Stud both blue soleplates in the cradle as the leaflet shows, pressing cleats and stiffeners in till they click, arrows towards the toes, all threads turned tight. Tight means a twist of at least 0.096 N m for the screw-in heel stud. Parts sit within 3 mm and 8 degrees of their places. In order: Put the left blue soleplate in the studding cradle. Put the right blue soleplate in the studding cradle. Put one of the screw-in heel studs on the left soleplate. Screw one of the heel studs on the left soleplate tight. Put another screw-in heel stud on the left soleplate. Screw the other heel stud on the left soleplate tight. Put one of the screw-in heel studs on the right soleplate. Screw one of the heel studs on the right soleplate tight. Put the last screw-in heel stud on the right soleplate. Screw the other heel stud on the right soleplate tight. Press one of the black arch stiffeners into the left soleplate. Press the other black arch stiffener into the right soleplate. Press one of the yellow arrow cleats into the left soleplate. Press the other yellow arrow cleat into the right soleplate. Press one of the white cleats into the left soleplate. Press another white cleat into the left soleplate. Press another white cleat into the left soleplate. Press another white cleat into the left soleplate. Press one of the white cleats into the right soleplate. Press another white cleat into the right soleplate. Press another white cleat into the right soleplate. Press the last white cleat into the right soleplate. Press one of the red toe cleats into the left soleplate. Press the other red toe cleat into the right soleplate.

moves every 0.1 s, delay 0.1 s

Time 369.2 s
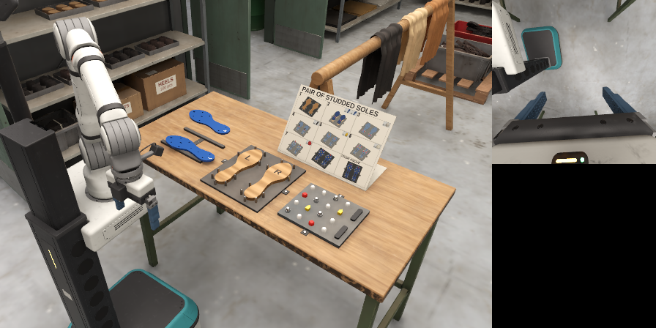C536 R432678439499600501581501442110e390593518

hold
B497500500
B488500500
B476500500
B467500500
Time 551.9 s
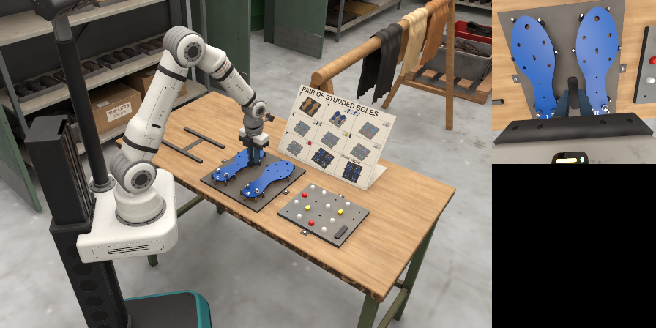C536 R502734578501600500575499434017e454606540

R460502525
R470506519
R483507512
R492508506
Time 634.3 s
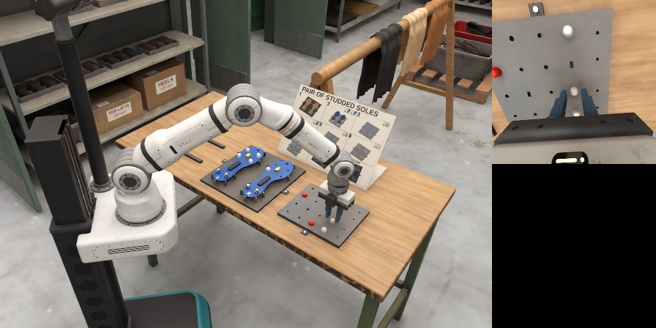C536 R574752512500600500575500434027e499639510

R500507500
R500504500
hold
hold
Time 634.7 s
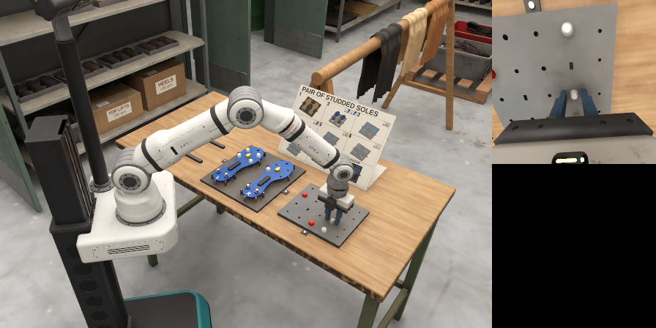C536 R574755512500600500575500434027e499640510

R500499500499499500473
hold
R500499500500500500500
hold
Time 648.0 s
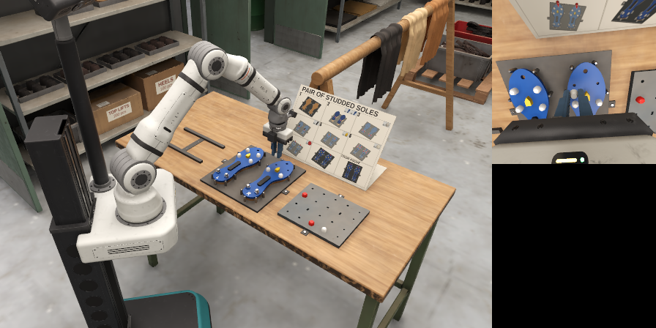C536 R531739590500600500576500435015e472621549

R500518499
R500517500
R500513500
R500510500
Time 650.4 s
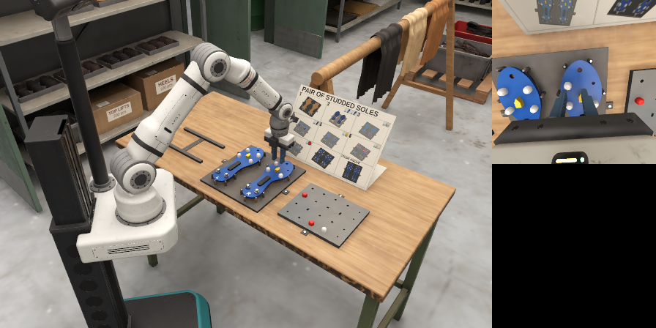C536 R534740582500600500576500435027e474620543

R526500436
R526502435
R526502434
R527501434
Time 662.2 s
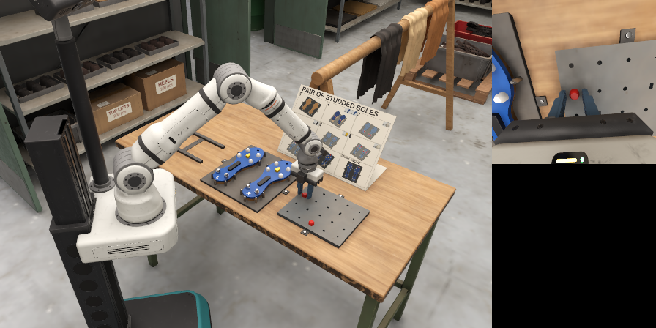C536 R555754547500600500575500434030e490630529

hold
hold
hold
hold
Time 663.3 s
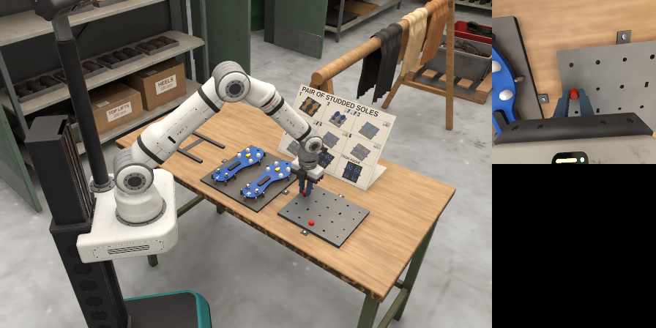C536 R555751547500600500575500434018e488628529

R484467525
R474476540
R467487552
R464496558
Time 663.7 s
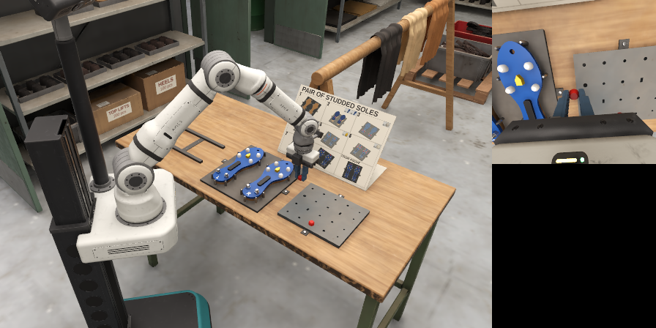C536 R547738559500600500575500434018e478620534

R464497559
R463498558
R463497558
R463497558
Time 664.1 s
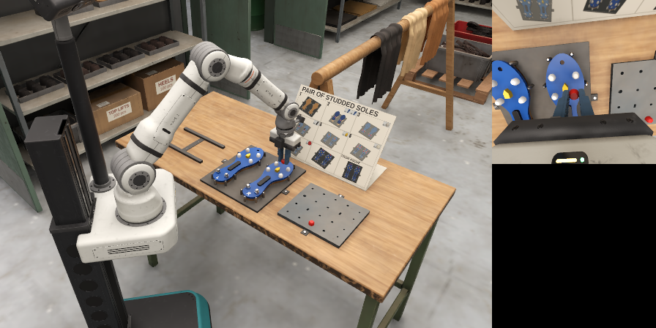C536 R533737583500600500575499434018e471619546

R464497557
R467498553
R470499547
R476502537
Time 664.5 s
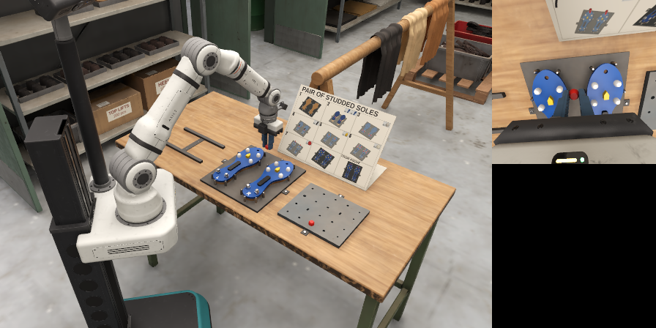C536 R520736605501600499575499434018e464620556

R482506528
R490507516
R496507507
R499504501
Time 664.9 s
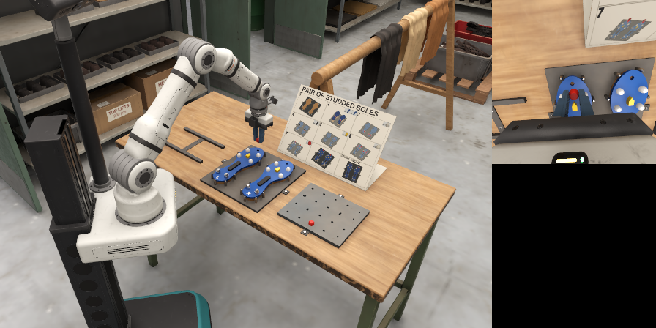C536 R514738615500600500575499434018e463623561

hold
R500500500
hold
hold
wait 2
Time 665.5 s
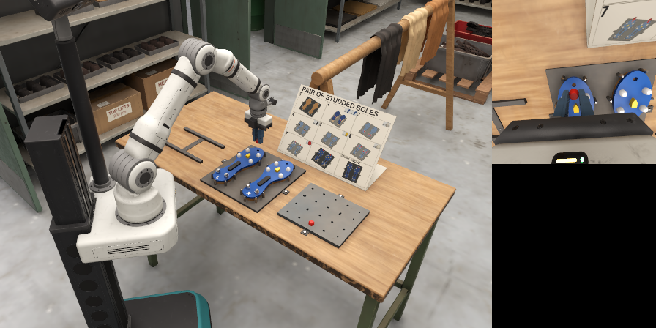C536 R514739615500600500575500434018e463623561

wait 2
R500507500
R500513500
R500517500
R500516500
R500514500
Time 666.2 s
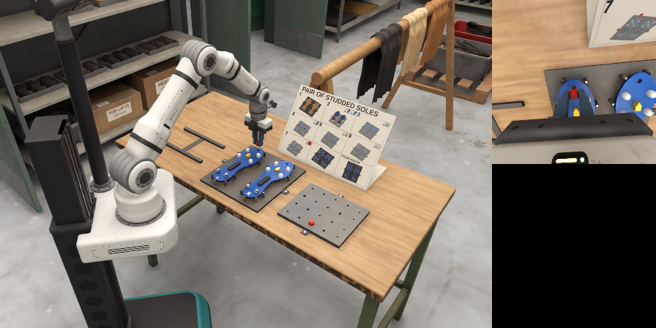C536 R514743615500600500575500434018e464625562

R500511500
R500509500
R500507500
R500506500
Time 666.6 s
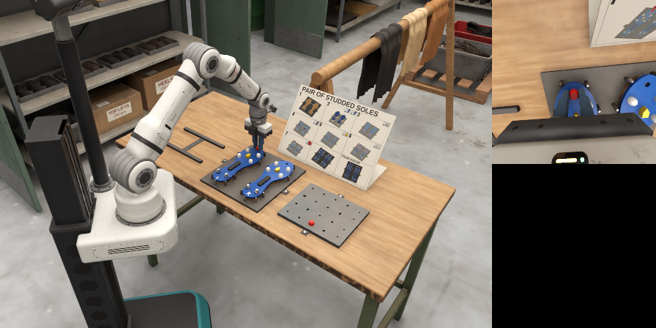C536 R514749615500600500575500434018e466628564

R500506500
R500507500
R500510500
hold
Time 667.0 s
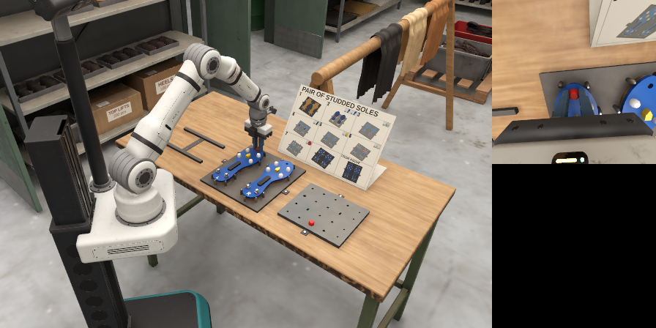C536 R514750615501600500575500434018e466628564

R500510500
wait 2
R500505500
R500501500500500501510
R500501500500500501508
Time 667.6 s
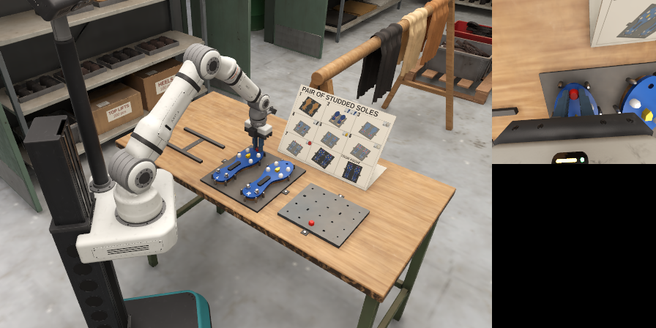C536 R514750615500600500575500434018e466628564

R500500500500500500500
hold
R499498500
R500492499
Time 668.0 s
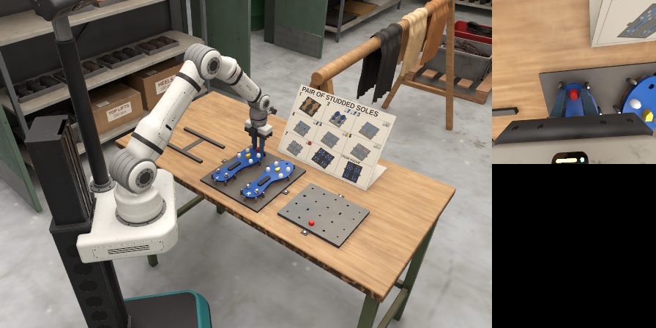C536 R514750615500600500575500434026e466629564

R501484497500500500504
R505477488
R509475477
R516482461
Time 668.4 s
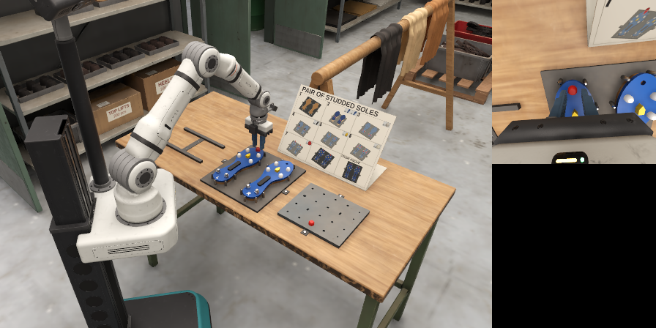C536 R515743612500600500575500434030e465623560

R521491449
R525499441
R526500439
R525501439
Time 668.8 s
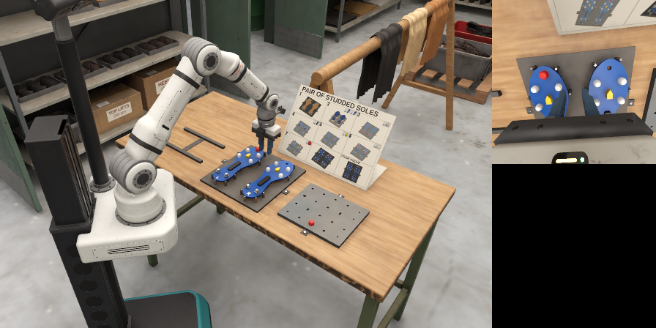C536 R523740592500600500575501434030e468618548

R526501439
R526502439
R526501439
R525501439
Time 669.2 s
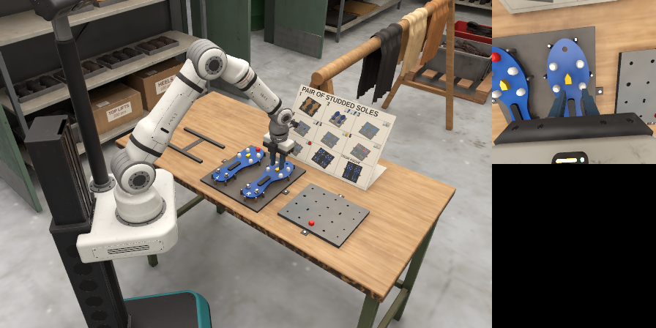C536 R533741567499600501575501434030e474616535

R525500439
R526501439
R526501439
R526501439
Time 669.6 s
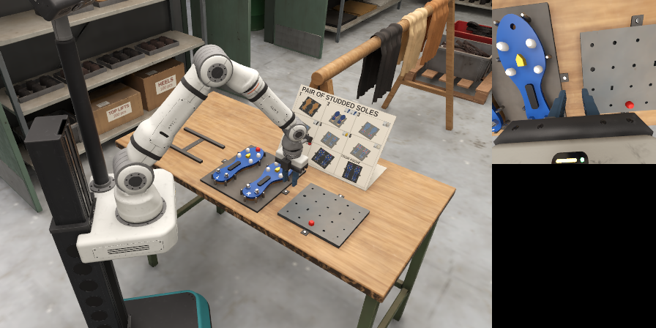C536 R543741542499600501575501434030e479617523

R525501440
R523502444499500499500
R520504451
R515509463
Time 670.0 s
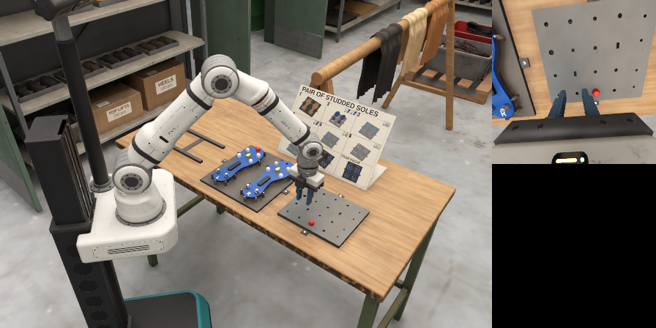C536 R551741521500600501575501434030e483619514

R511513474
R506513487
R502509495
R500504500
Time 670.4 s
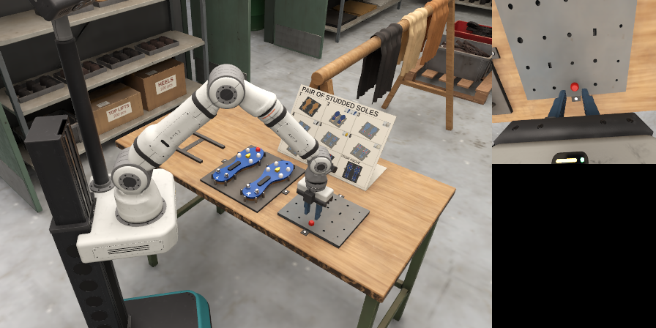C536 R556746510500600500575500434030e487624509

hold
R500500500
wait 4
R500506500
R500513500
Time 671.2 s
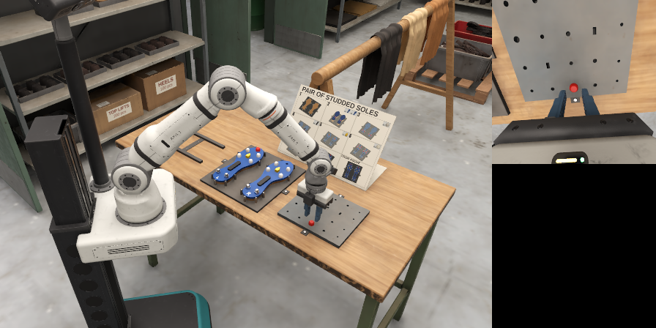C536 R556747510500600500575500434030e488624509

R500517500
R500515500
R499510500
R500507500
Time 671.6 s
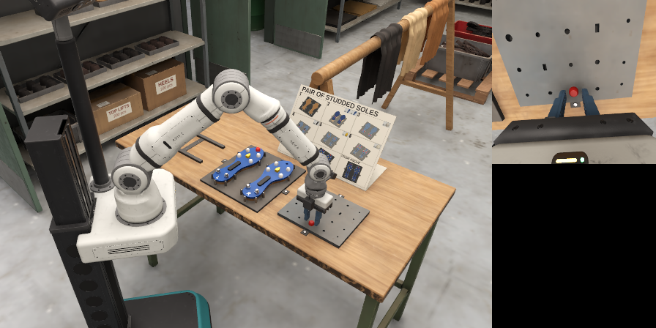C536 R556753510500600500575500434030e491627509

R500503500
hold
hold
R500500500500500500470
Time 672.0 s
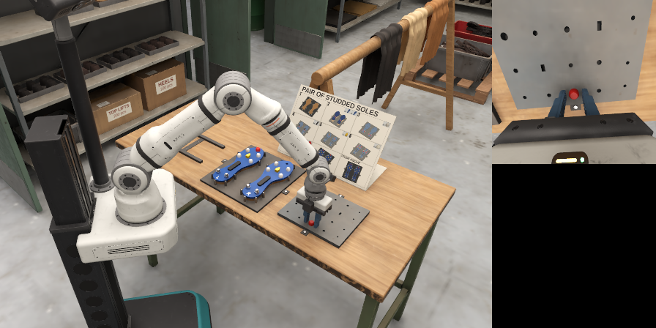C536 R556754510500600500575500434030e491628509

hold
hold
hold
hold
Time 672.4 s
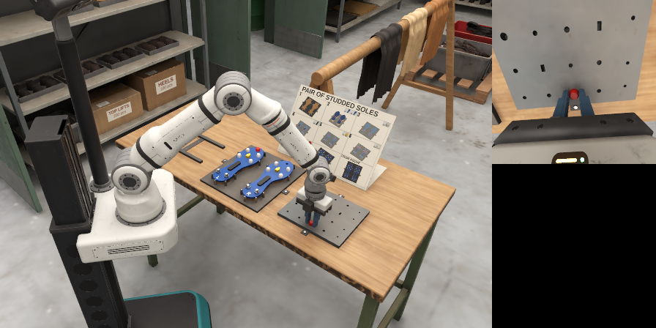C536 R556754510500600500575500434018e491628509

hold
R500495500
R500489500
R499480501
R499473504
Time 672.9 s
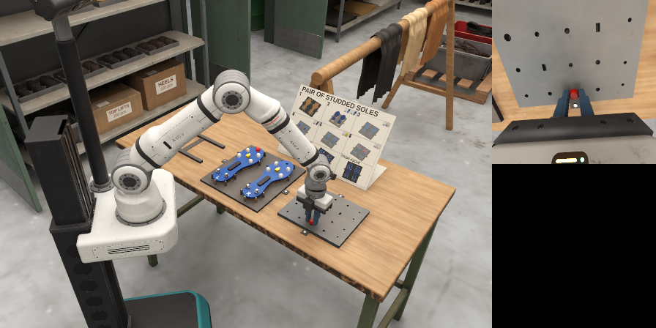C536 R556752510500600500575500434018e490627509

R497468516
R494467531
R490476549
R488488562
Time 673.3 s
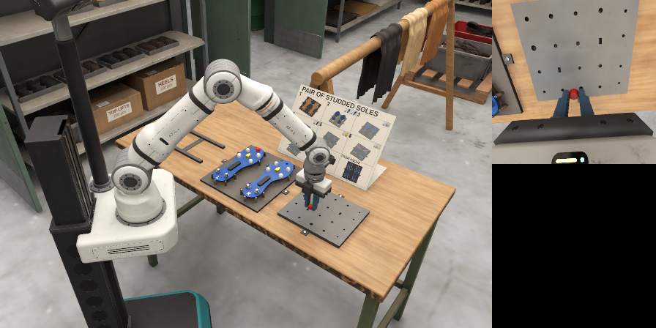C536 R554738521501600500575499434018e483619514

R487497569
R487498570
R486497569
R486497569
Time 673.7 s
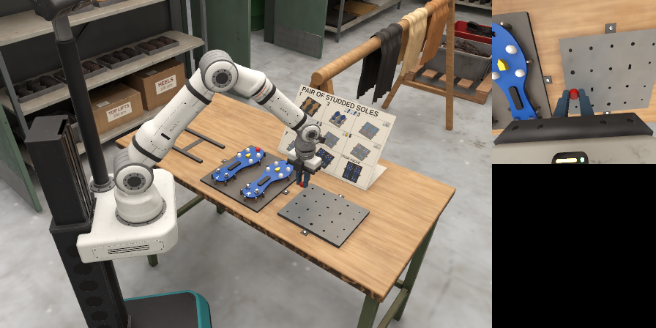C536 R550737545500600499575499434018e480619525

R487497570
R487497569
R488497564
R489499556
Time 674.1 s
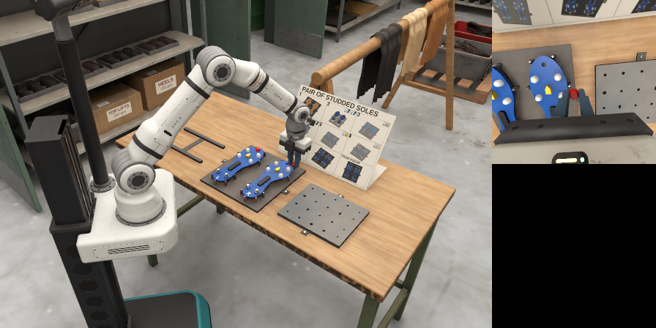C536 R545736573500600499575499434018e478621538

R492503544
R494505533
R497507520
R498507509
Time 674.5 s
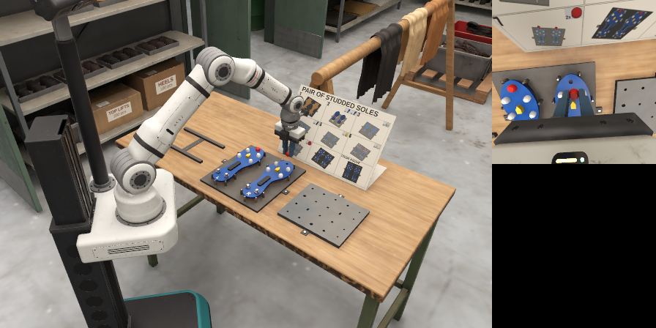C536 R542738591500600499575499434018e477626549

hold
hold
hold
R500500500
hold
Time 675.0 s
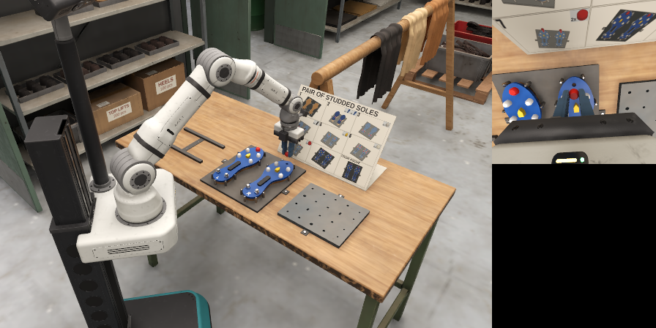C536 R542739591500600500575500434018e477627549

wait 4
R500506500
R500513500
R500517500
R500516500
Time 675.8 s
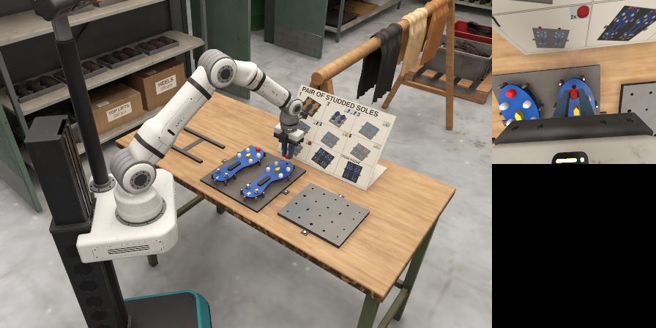C536 R542743591500600500575500434018e479629550

R500514500
R500511500
R500508500
R500507499
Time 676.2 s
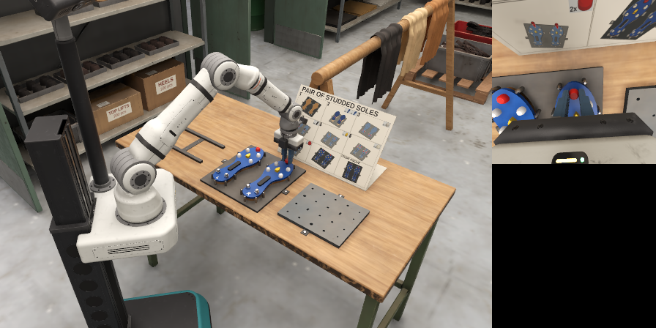C536 R542748591500600500575500434018e480631551

R500507499
R500507500
R499507500
R499510500
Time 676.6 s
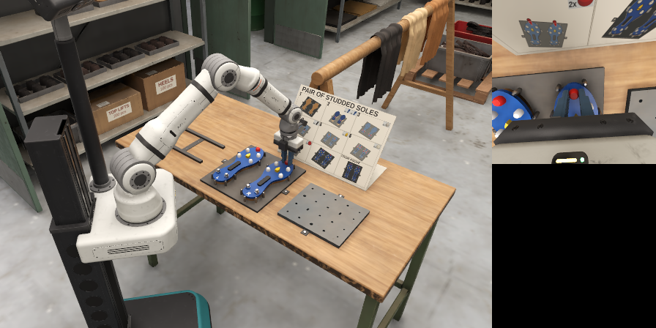C536 R542750591501600500575499434018e481632552

R499510500500499501500
hold
R500510500500500501500
hold
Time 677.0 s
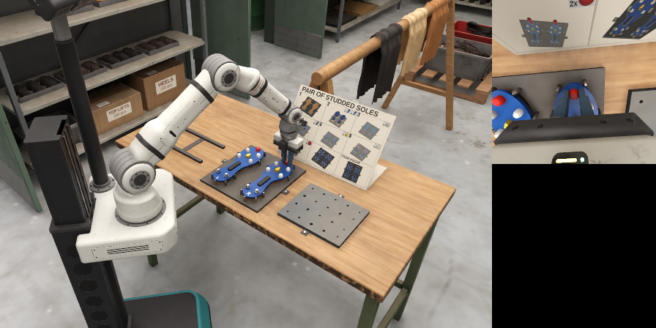C536 R542750591500600500576500434018e481632552

hold
R500505500
R500501500499500500510
R500500500500500500508
R500500500500500500500
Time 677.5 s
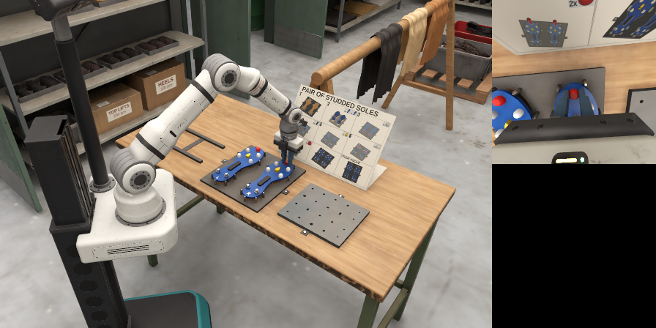C536 R542750591500600500576500434018e481632552

hold
R500498500
R500491500
R499483500500500500540
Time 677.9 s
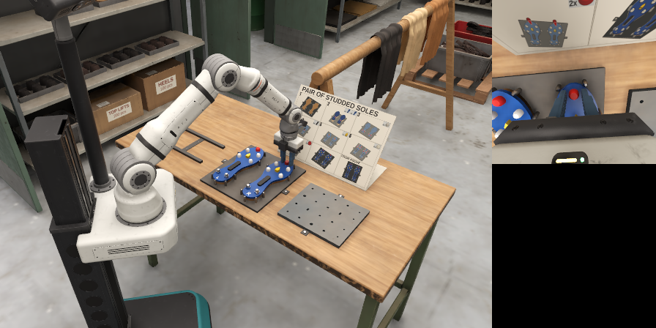C536 R542750591500600500576500434028e481632551

R498472500500500500540
R495463499500500500540
R487453498500500500535
R476449497
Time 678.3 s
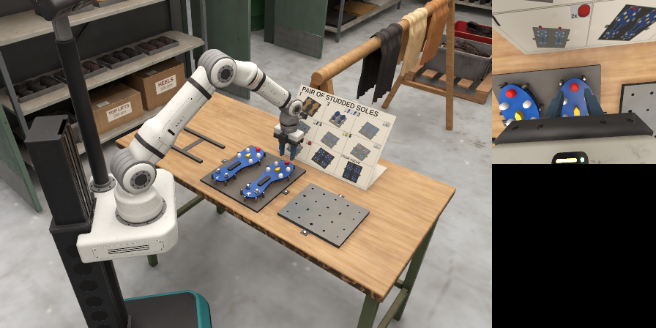C536 R542740591500600500576500434044e477627549

R469455497
R468465497
R474476497
R481483498
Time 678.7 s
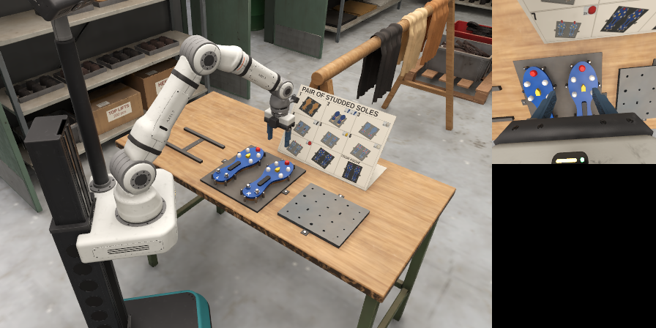C536 R529721590500600500576500434070e463612543

R489491499
hold
hold
hold
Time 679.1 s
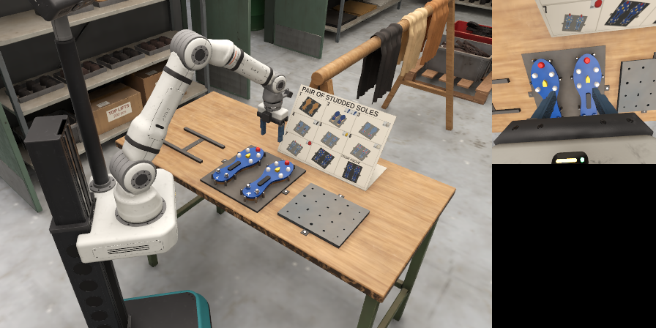C536 R526717589500600500576500434070e461610542

hold
hold
hold
hold
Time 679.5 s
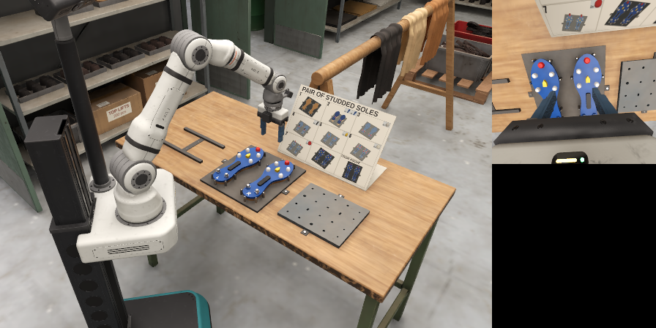C536 R526718589500600500575500434070e461611542

hold
hold
hold
hold
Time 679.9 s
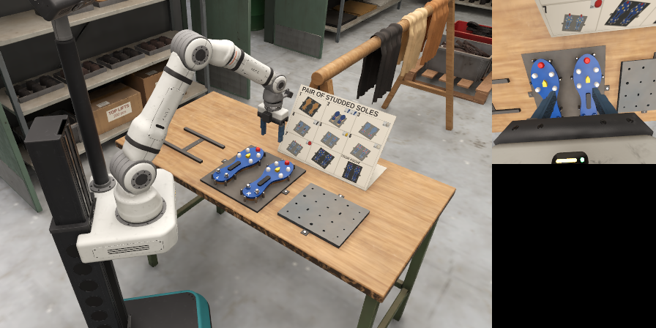C536 R526718589500600500576500434070e461611542

done
